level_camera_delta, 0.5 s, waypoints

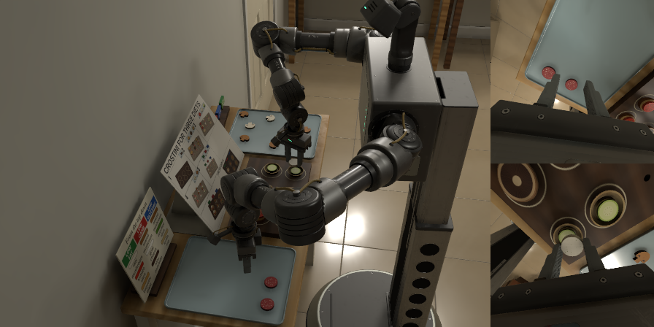R 105 1269 1493, 1 100 1, -80 0 60, 36. L -62 1210 998, 0 100 0, -14 0 99, 42. Base. Camera 1346, -3 65 76, 100 5 0

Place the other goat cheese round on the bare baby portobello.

R482508388499499501499 L500500499500500501500 B500500500
